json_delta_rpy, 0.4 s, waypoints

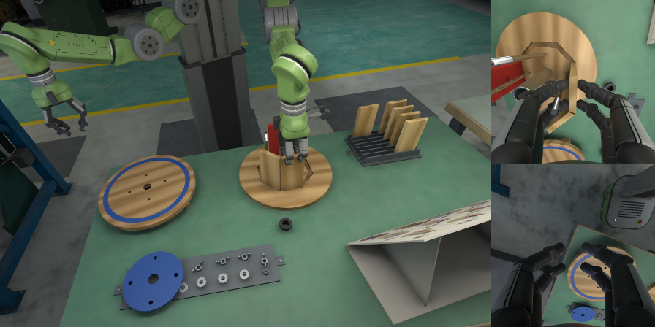R 175 -557 211, 0 0 -100, -10 99 0, 24, tips 19 -20 147, 18 20 146, -18 20 147, -18 -20 146. L 568 -22 149, 0 1 -100, 96 -29 0, 10, tips 18 13 146, 18 -13 146, -18 -13 146, -18 13 146. Base. Camera 1041 -330 660, -68 25 -68, 42 90 -9

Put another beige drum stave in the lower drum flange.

{"right": {"position": {"x": 0.2, "y": -0.1, "z": 0.0}, "index": {"index_x": 0.0, "index_y": -0.2, "index_z": 0.0}, "middle": {"middle_x": 0.0, "middle_y": -0.1, "middle_z": 0.0}, "ring": {"ring_x": 0.0, "ring_y": -0.4, "ring_z": 0.0}}, "left": {"position": {"x": -0.1, "y": -0.8, "z": 13.0}, "grip": 0.09, "thumb": {"thumb_x": 0.0, "thumb_y": 0.5, "thumb_z": -0.9}, "index": {"index_x": 0.0, "index_y": -0.2, "index_z": -0.9}, "middle": {"middle_x": 0.0, "middle_y": -0.3, "middle_z": 0.0}, "ring": {"ring_x": 0.0, "ring_y": 0.4, "ring_z": -0.9}}, "base": {"forward": -0.1, "left": 0.2, "turn_left": 0.0}}
